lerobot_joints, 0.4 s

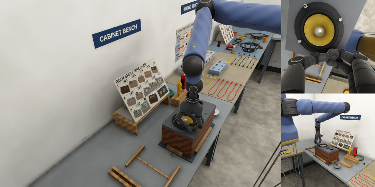R joints 96 28 -115 127 -69 -10 3, 546 -75 200, 1 0 -100, -100 -6 -1, 0, tips 0 -10 159, 15 9 160, -15 6 159. Torso joints 897. Base. Camera 437 629 890, 40 -73 -56, -90 -44 -6
{"j1.pos": 95.5, "j2.pos": 27.8, "j3.pos": -114.9, "j4.pos": 126.6, "j5.pos": -69.1, "j6.pos": -9.6, "j7.pos": 2.8, "grip.pos": 0, "thumb_x.pos": 0.0, "thumb_y.pos": -10.4, "thumb_z.pos": 158.9, "index_x.pos": 15.2, "index_y.pos": 8.8, "index_z.pos": 160.1, "middle_x.pos": -15.2, "middle_y.pos": 5.9, "middle_z.pos": 159.1, "t1.pos": 896.6, "forward.pos": 0.0, "left.pos": 0.0, "turn_left.pos": 0.0}

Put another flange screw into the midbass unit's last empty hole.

{"j1.pos": 95.0, "j2.pos": 27.8, "j3.pos": -115.1, "j4.pos": 126.2, "j5.pos": -68.9, "j6.pos": -10.2, "j7.pos": 2.4, "grip.pos": 0, "thumb_x.pos": 0.0, "thumb_y.pos": -7.8, "thumb_z.pos": 157.6, "index_x.pos": 15.2, "index_y.pos": 5.8, "index_z.pos": 158.7, "middle_x.pos": -15.2, "middle_y.pos": 6.5, "middle_z.pos": 159.1, "t1.pos": 896.6, "forward.pos": 0.0, "left.pos": 0.0, "turn_left.pos": 0.0}
